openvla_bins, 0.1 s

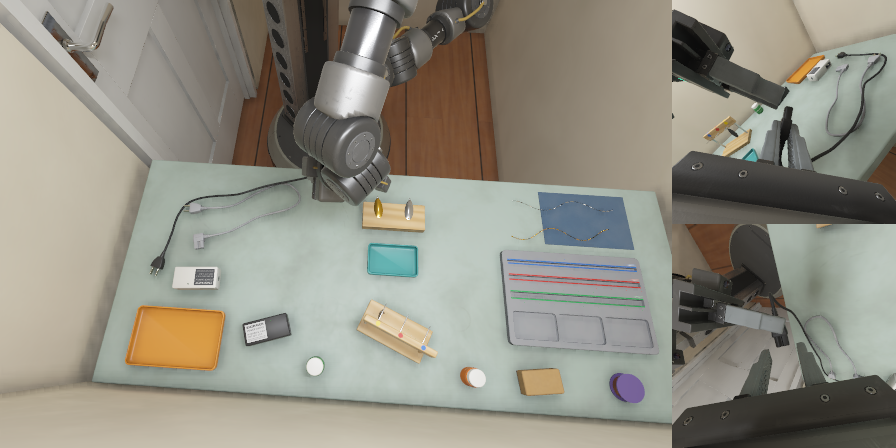R -41 -113 676, -33 -20 92, -7 98 18, 36. L -18 -122 717, -44 90 -6, -51 -19 84, 12. Camera 753, 1 -33 -94

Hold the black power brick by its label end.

125 138 122 132 132 103 83 128 128 128 129 127 129 0
